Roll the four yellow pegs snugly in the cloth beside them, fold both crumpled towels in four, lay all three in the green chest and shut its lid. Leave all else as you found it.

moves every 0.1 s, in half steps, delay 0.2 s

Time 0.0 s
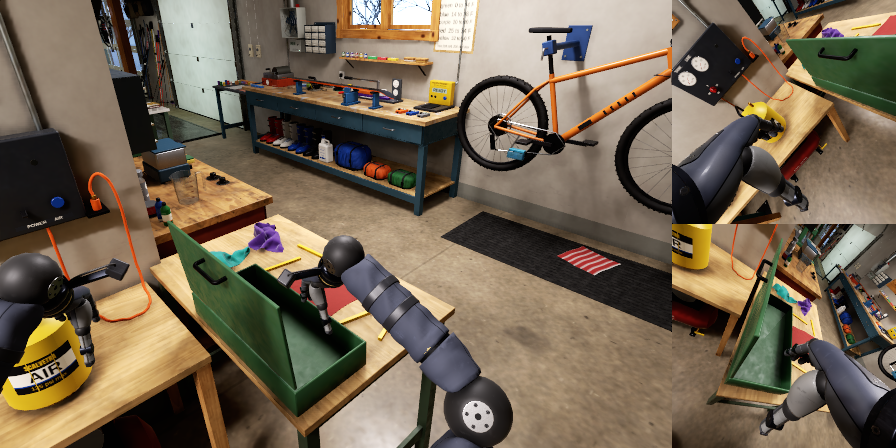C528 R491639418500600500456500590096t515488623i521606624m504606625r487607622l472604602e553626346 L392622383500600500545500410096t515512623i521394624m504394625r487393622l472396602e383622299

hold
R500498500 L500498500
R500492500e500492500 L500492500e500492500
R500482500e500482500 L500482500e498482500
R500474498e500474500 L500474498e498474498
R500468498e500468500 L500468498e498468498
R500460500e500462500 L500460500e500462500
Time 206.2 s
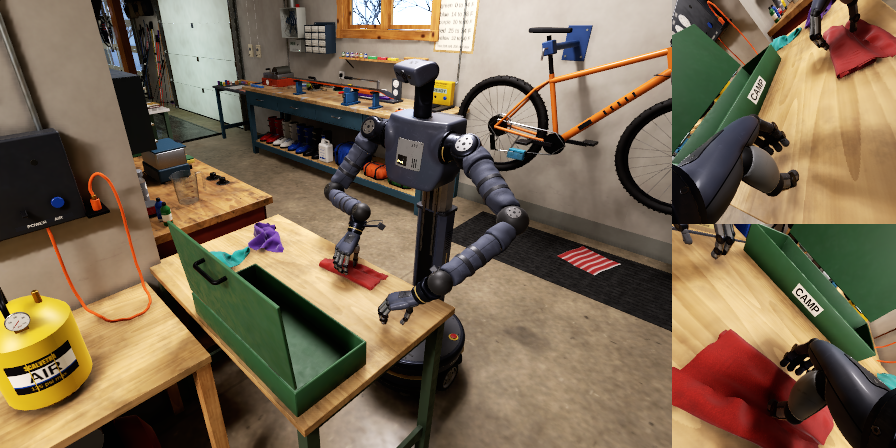C528 R512719578499600498444498417056t515512624i521582625m504583625r488582621l472585610e497679675 L546720504487599504595514472038t515480624i521427625m504427625r487426621l472424610e638644527

Rt500497500i500503500m500502500r500503500l501503500
Rt500496500i500505500m500504500r500505500l501504500
Ri500504500
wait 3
Rt500497500i500502500m500502500r500502500l500502499
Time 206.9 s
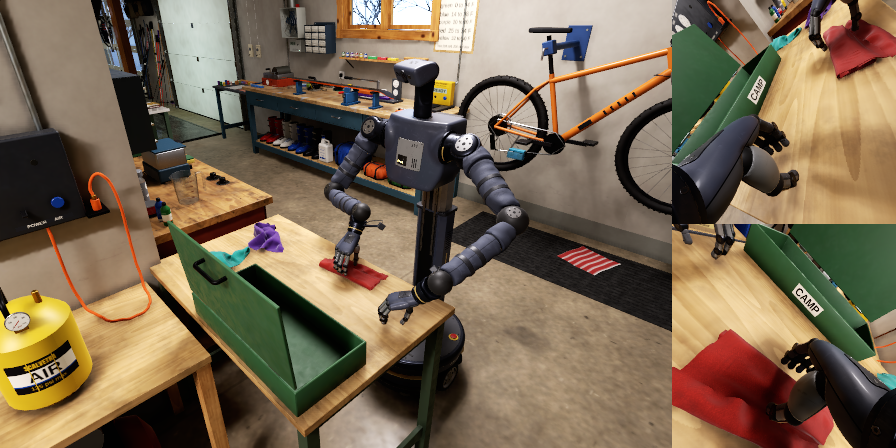C528 R512719578499600498444498417065t515507624i521587625m504587625r488588621l473589609e497679675 L546720504487599504595514472038t515480624i521427625m504427625r487426621l472424610e638644527

Rt500496500i500503500m500503500r500503500l500503499
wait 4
Rt500498500i500502500m500502500r500502500l500502499
hold
Ri500502500r500502500
hold
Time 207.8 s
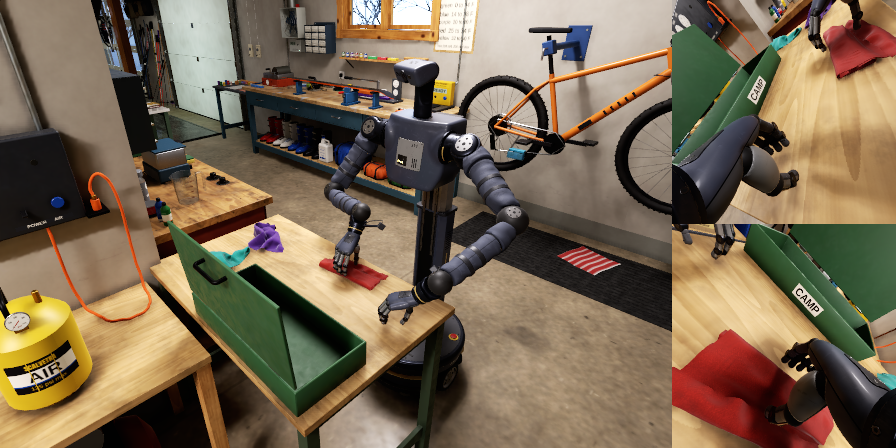C528 R512719578499600498444498417073t515503624i521591625m504591625r488591621l473591609e497679675 L546720504487599504595514472038t515480624i521427625m504427625r487426621l472424610e638644527

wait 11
R500504500
R500508500
R502510500
R502510500
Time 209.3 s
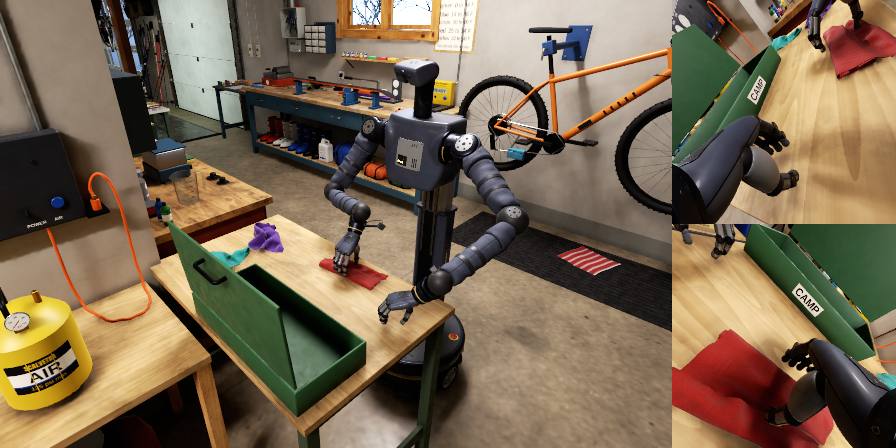C528 R512719578499600498444498417074t515502624i521591625m504591625r488592621l473590609e497679675 L546720504487599504595514472038t515480624i521427625m504427625r487426621l472424610e638644527

R500512500
R498512500
R500510502
R500508502
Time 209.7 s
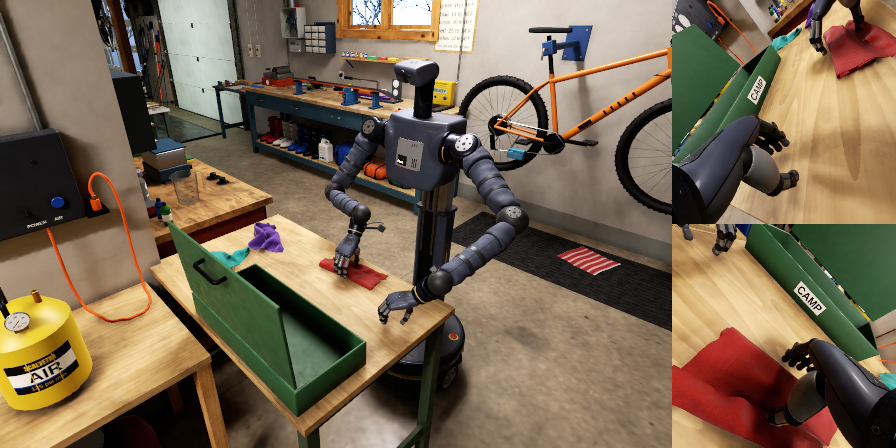C528 R512722578499600498444498417074t515502624i521591625m504591625r488592621l473590609e498680676 L546720504487599504595514472038t515480624i521427625m504427625r487426621l472424610e638644527

R500508500
R500508500
R500506500
R500504500
